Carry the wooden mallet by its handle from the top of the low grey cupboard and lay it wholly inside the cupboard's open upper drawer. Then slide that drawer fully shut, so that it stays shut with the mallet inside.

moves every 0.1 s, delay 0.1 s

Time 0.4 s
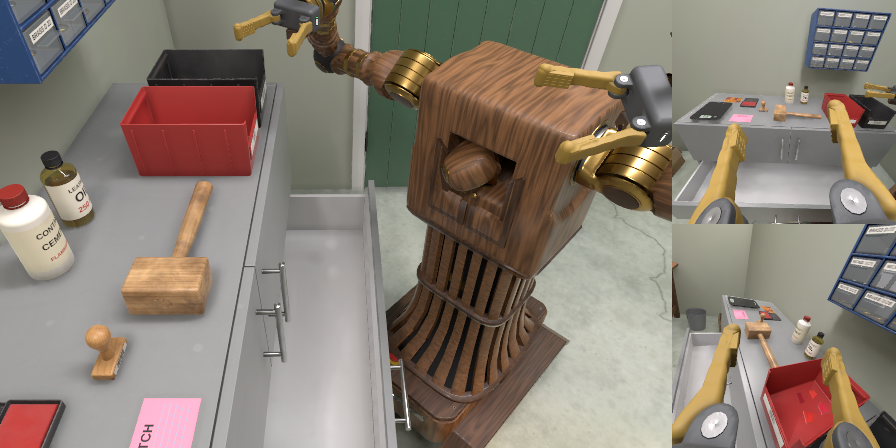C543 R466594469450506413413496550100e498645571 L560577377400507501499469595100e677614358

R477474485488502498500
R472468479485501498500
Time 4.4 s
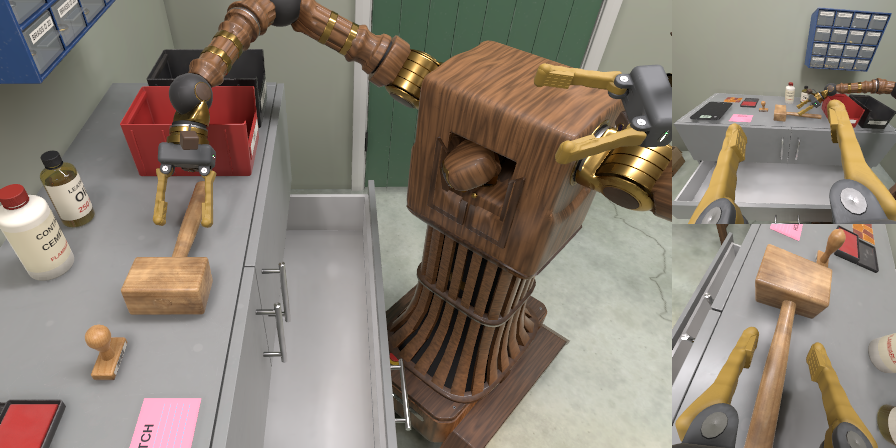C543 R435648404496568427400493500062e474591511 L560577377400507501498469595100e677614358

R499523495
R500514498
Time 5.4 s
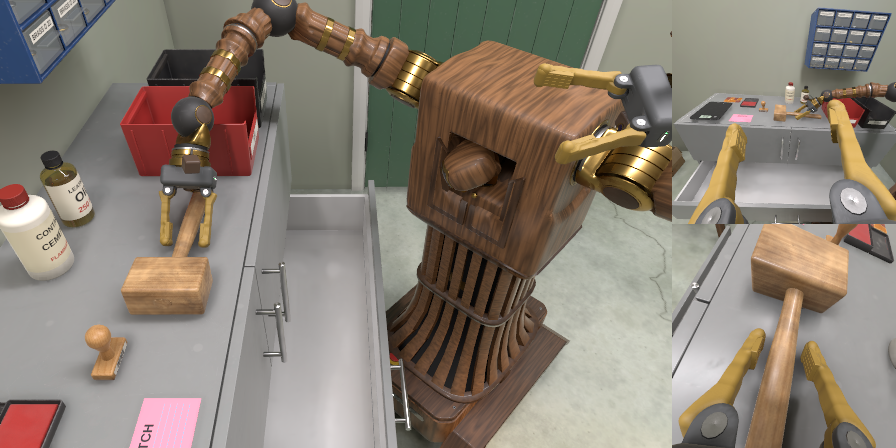C543 R435654402496568427400493500037e473594509 L560577377400507501499469595100e677614358

R501499501500500500472
hold
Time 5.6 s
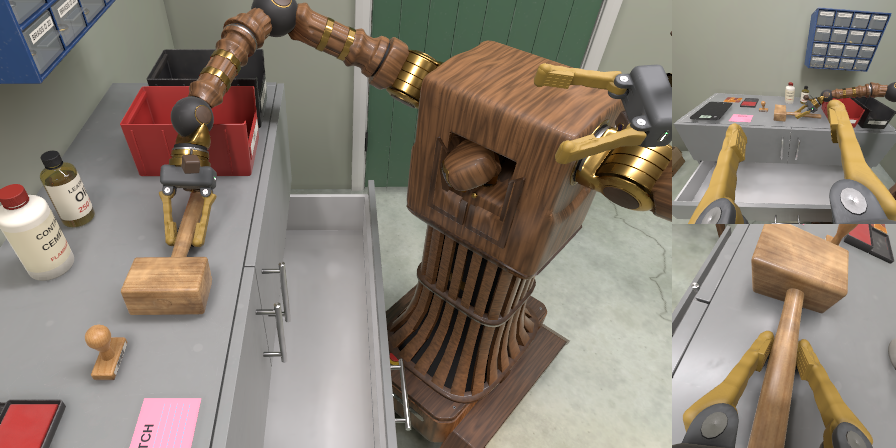C543 R435654402496568427400493500026e473594509 L560577377400507501499469595100e677614358

hold
hold
R502496501499500500500
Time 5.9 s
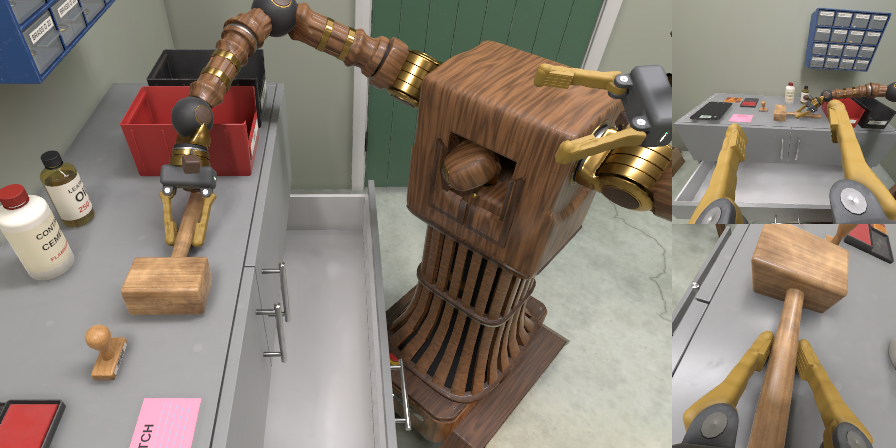C543 R435654402496568427400493500026e473594509 L560577377400507501499469595100e677614358

R503491501498500500500
R505482501496500500500
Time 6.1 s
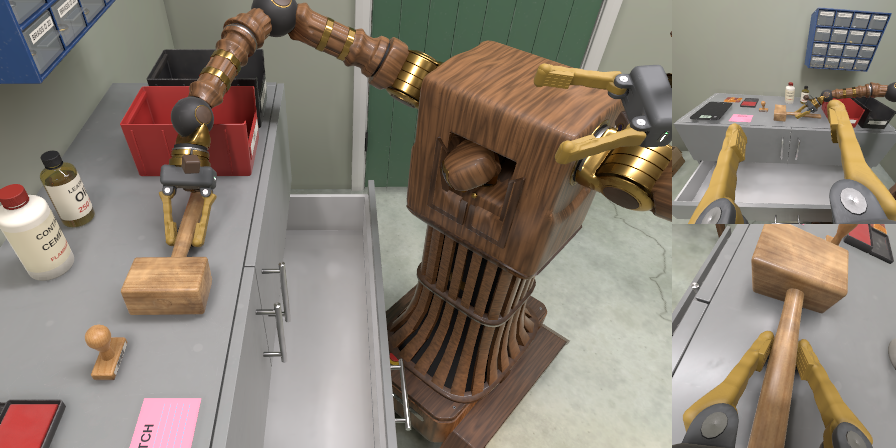C543 R435654402496568427400493500026e473594509 L560577377400507501499469595100e677614358

R507472501494500500500
R508465501492500501500e498504503
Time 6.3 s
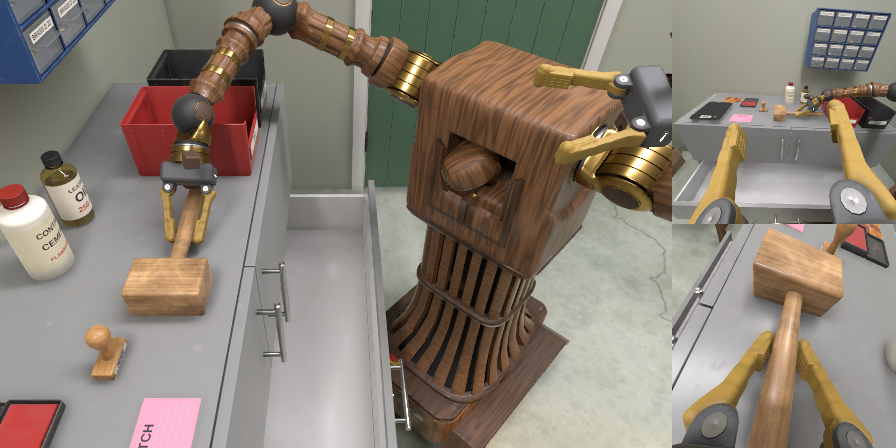C543 R435650402496566425400494500026e473593511 L560577377400507501499469595100e677614358

R509462501491499501500
R508464501491500501500
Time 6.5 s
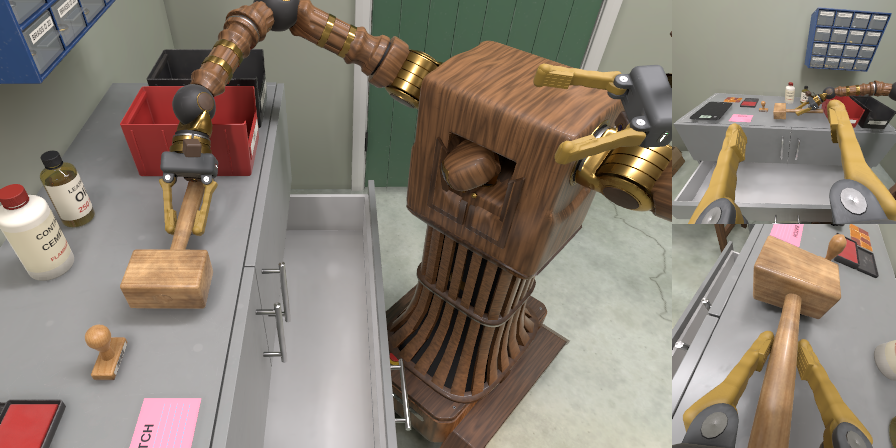C543 R436646401496563423400493500026e474592512 L560577377400507501499469595100e677614358

R507471502493500500500
R506480501495500500500
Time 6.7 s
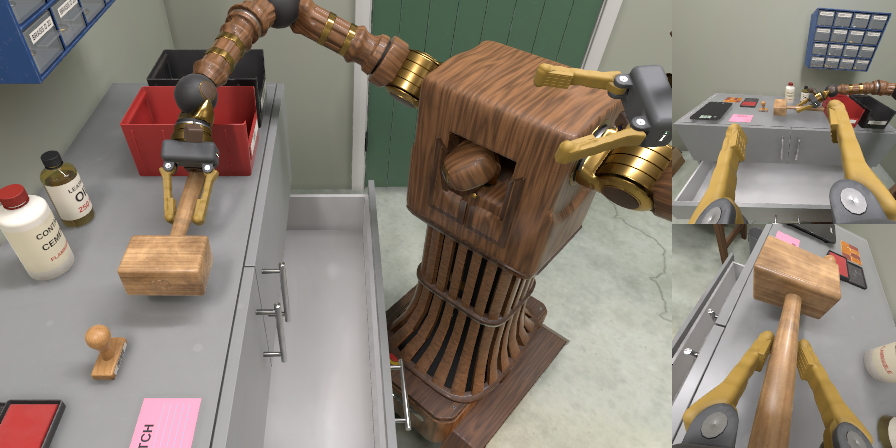C543 R438639402495559419400493500026e474591516 L560577377400507501499469595100e677614358

R504489501
hold
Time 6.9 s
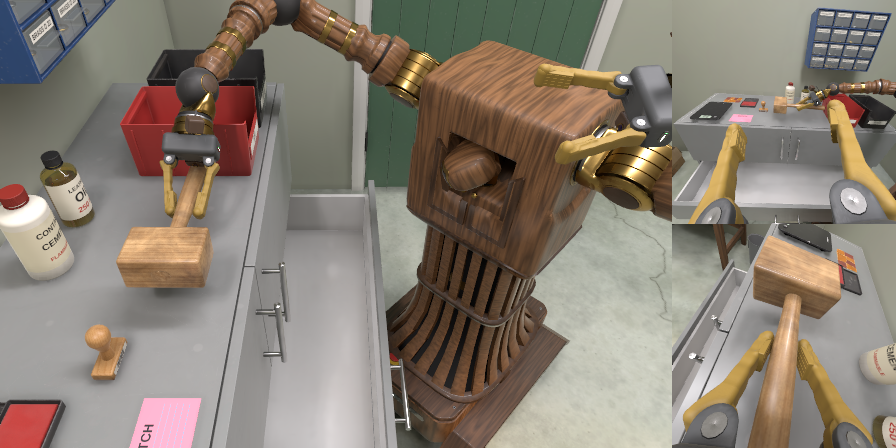C543 R438637401496558419400493500026e475591517 L560577377400507501499469595100e677614358

hold
hold
R510497501
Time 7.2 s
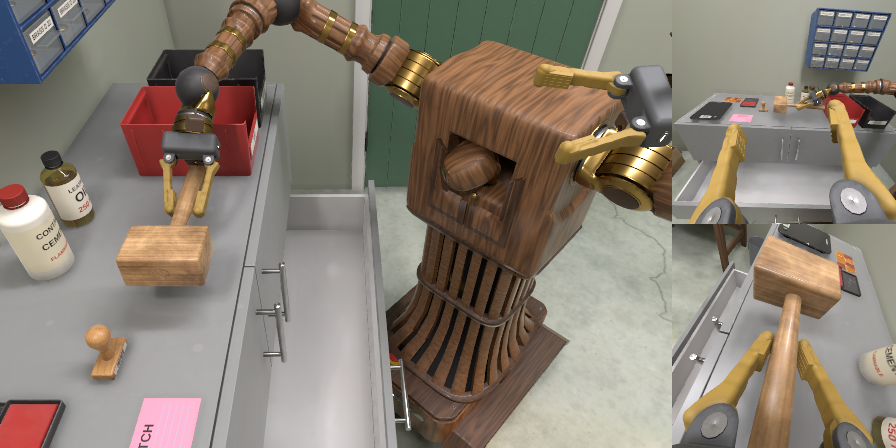C543 R438637401496558418400493500026e475591517 L560577377400507501499469595100e677614358

R521496500
R536495498
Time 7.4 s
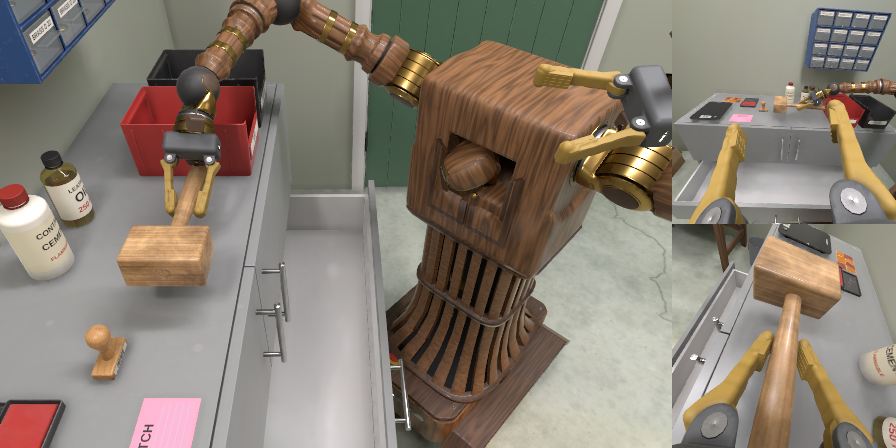C543 R441637401496558418400493501026e475590517 L560577377400507501499469595100e677614358

R548494496500499500500
R558494495501499500500
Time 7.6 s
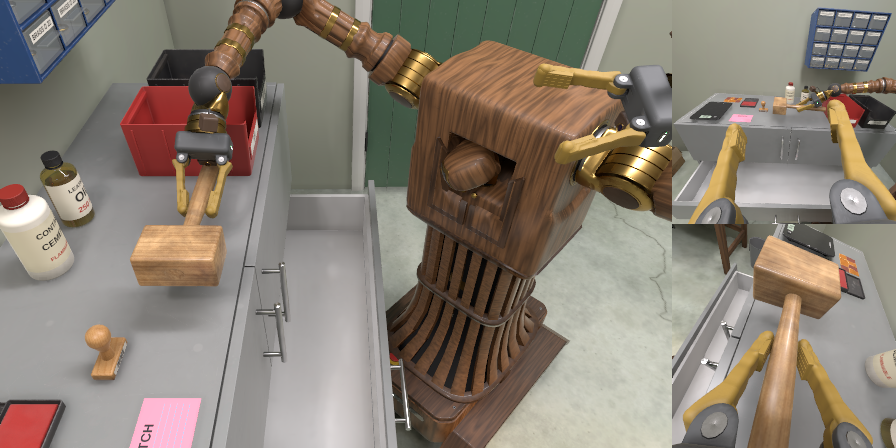C543 R448636400495558418400493501026e478585517 L560577377400507501499469595100e677613358

R565494494
R569495494501499500500
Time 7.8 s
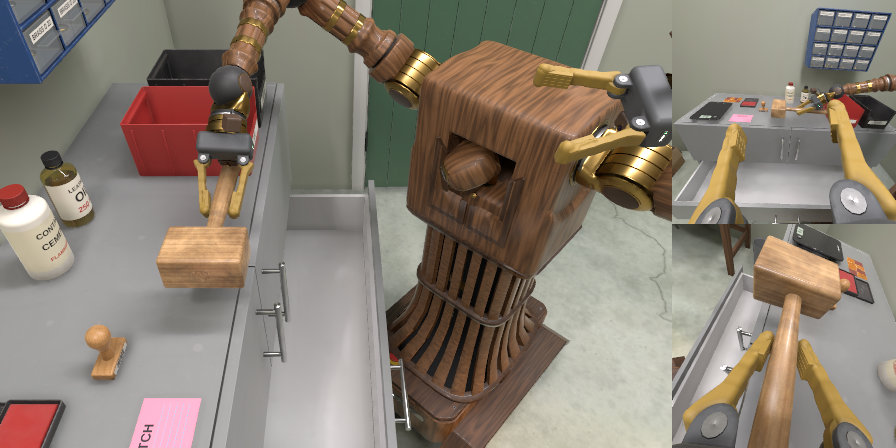C543 R456636399496558419400493500026e480582516 L560577377400507501499469595100e677613358

R569499494502499500500
R568506494
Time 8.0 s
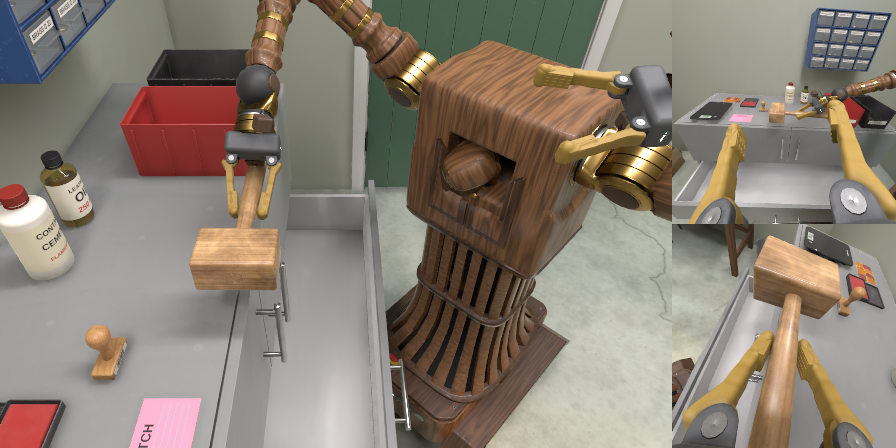C543 R470635398496559420400493500026e490571512 L560577377400507501499469595100e677613358

R565515494502499499500
R559527494
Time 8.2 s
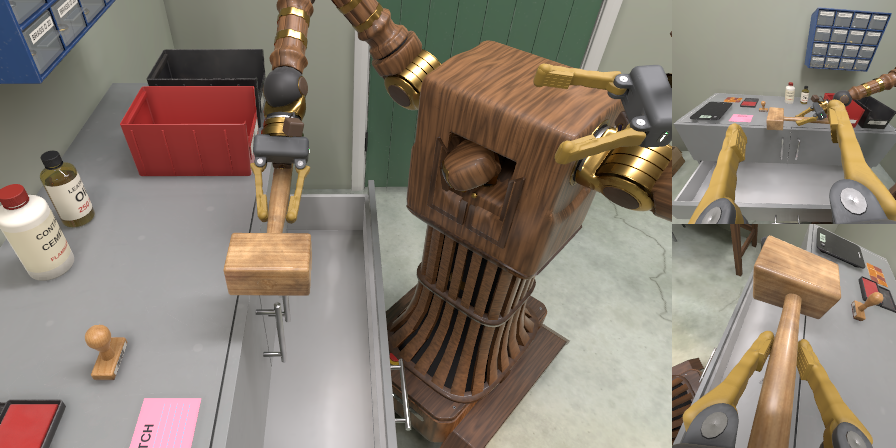C543 R482637396496560420400493500026e497565507 L560577377400507501499469595100e677613358

R550538494e506500451
R539550494500499500500e491514448
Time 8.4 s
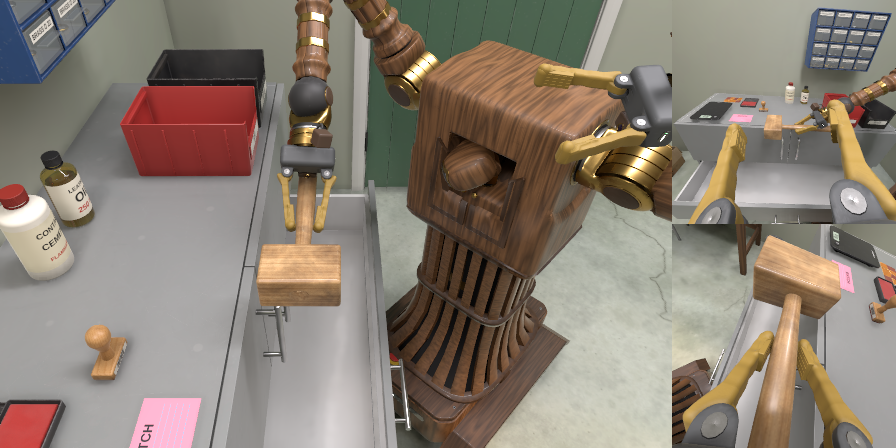C543 R489642395496561421400493500026e500563504 L560577377400507501498469595100e677613358

R528557495e479526447
R517562496e469538449
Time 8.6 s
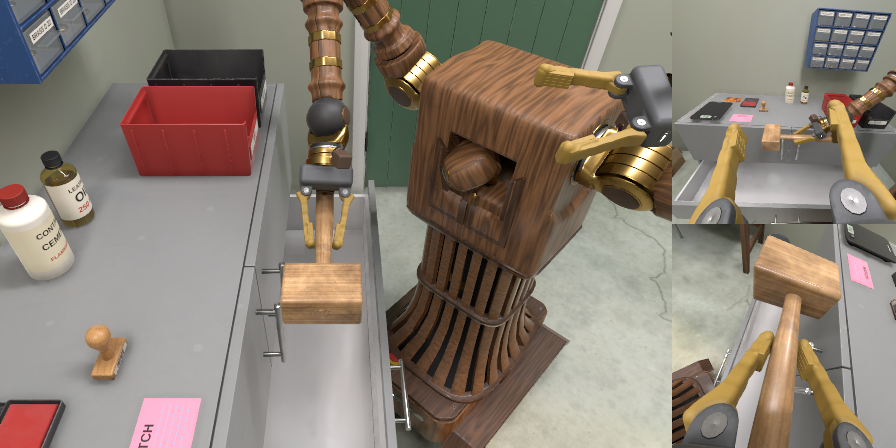C543 R496654393496561421400493500026e500564492 L560577377400507501498469595100e677613358

R509564497e465546452
R504565497e464553455
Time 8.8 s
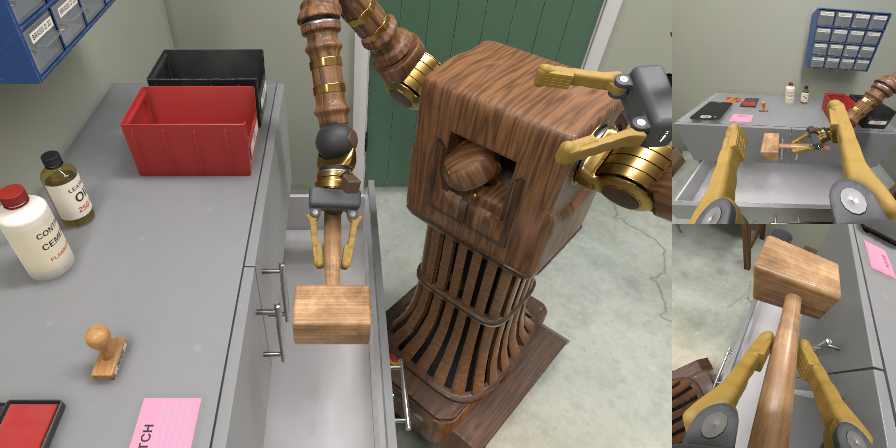C543 R498665392496562421400493499026e495570484 L560577377400507501498469595100e677614358

R502566497e466557458
R501566497500500500500e469561461
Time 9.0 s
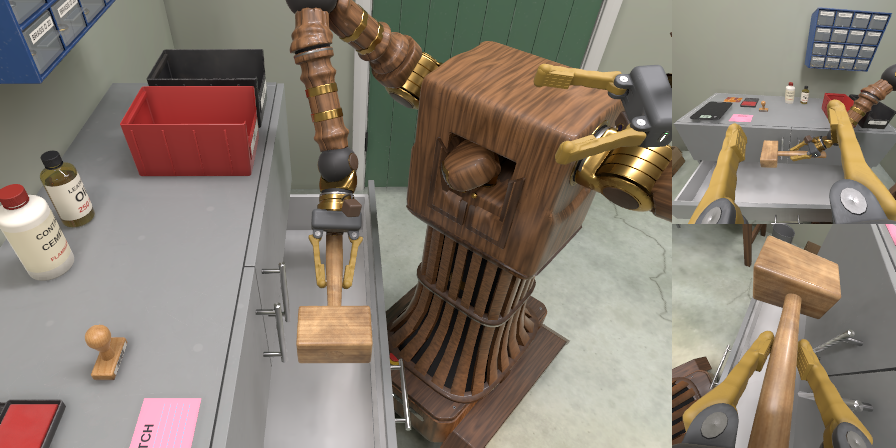C543 R498677392497562421400493499026e490579476 L560577377400507501498469595100e677614358

R501566497
R500565498
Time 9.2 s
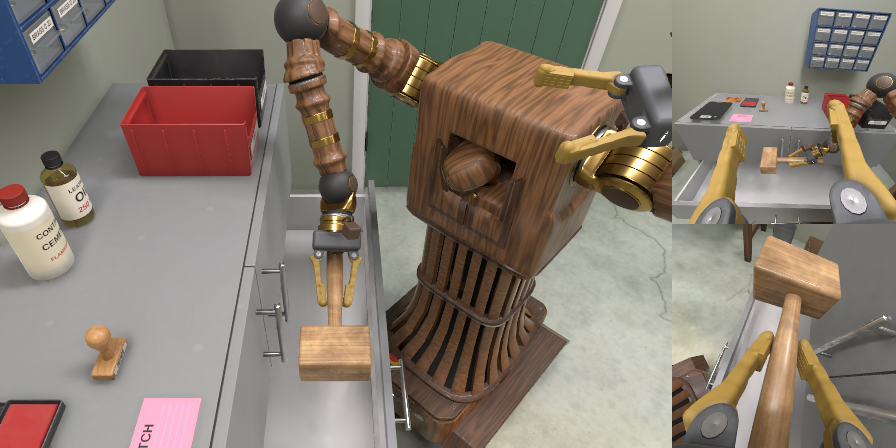C543 R498689391497562422400494499026e486588470 L560577377400507501498469595100e677614358

R500565498
R500565498e485569476
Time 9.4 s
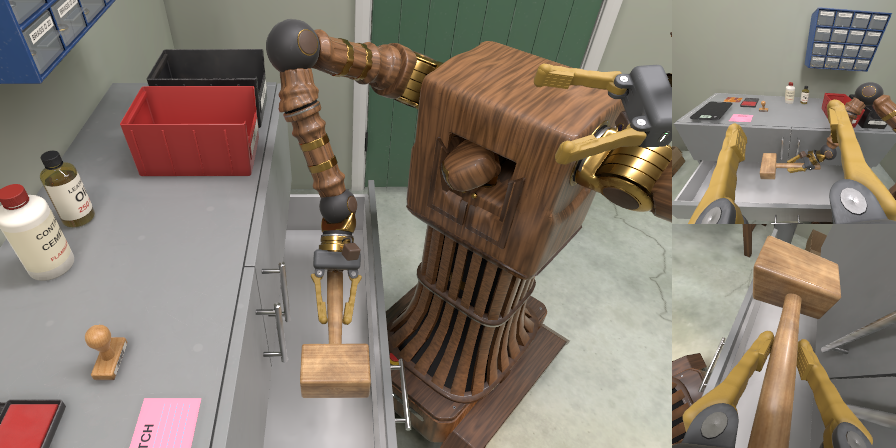C543 R498701390497562422400494499026e482599465 L560577377400507501498469595100e677614358

R501565498
R501565498
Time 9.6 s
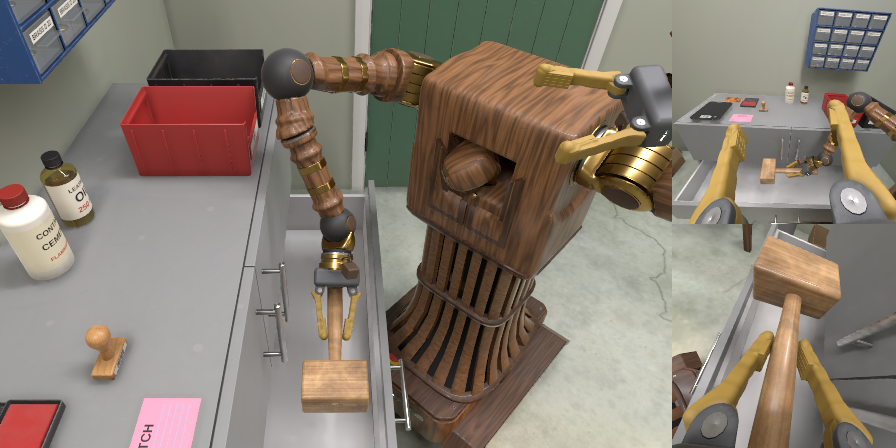C543 R498712389497562422400494499026e481610461 L560577377400507501498469595100e677613358

R500565499
R500566500e500570492
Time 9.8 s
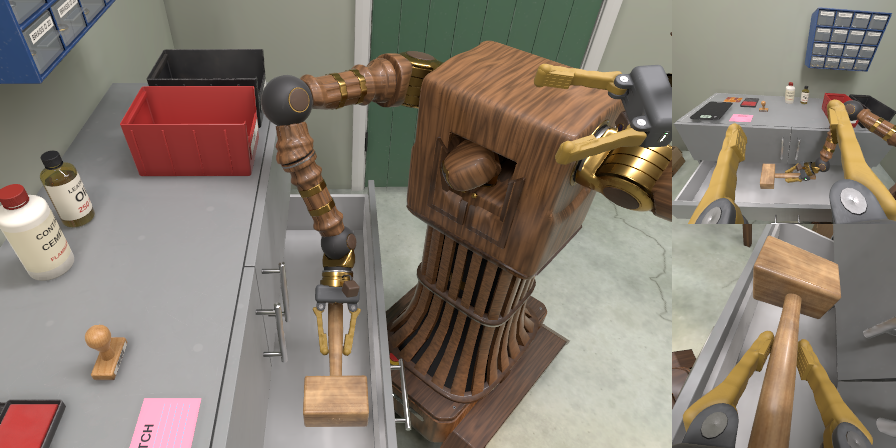C543 R499724389497562422400494499026e480622459 L560577377400507501498469595100e677614358

R500565501e505569493
R500565502
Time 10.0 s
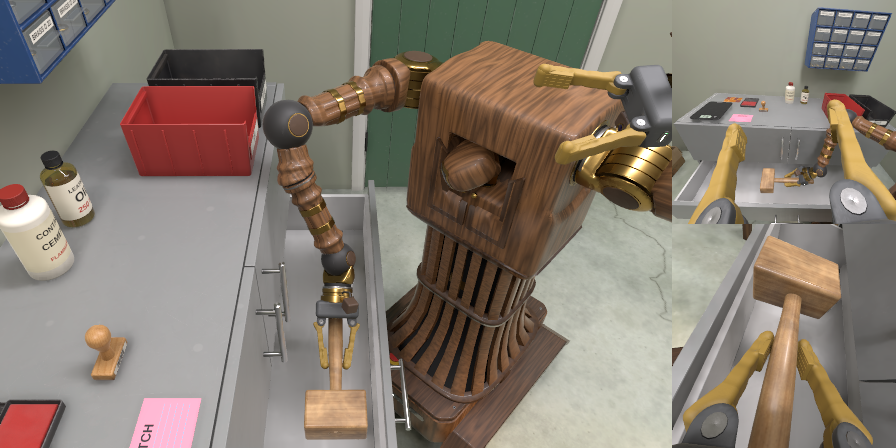C543 R499736389497562422400494499026e480633457 L560577377400507501498469595100e677614358

R499564502
R499563502
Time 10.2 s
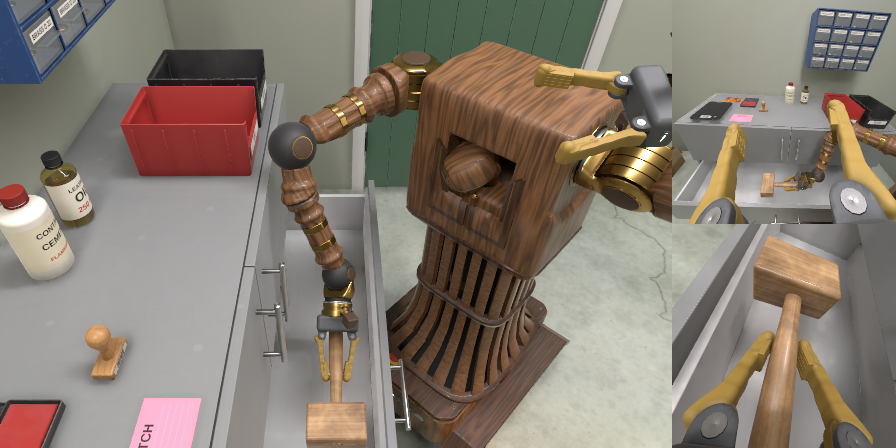C543 R499745389497562422400494499026e481638457 L560577377400507501499469595100e677614358

R500560502
R500551502
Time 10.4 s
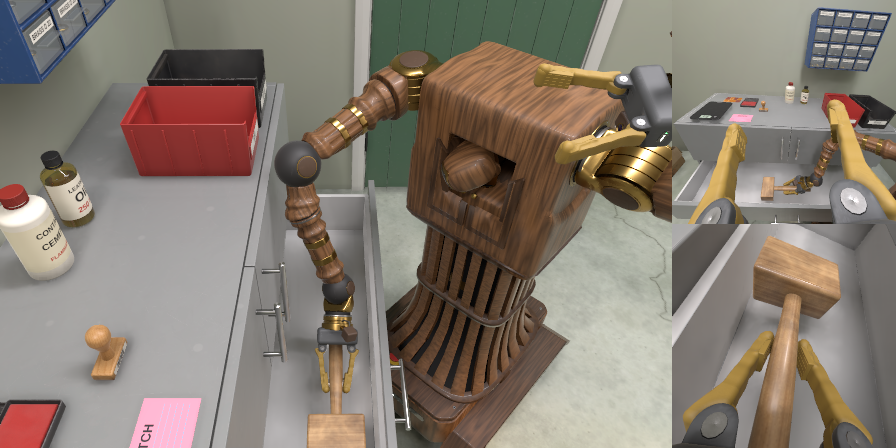C543 R499759389497562422400494499026e484655458 L560577377400507501498469595100e677614358

R500541503
R499530502
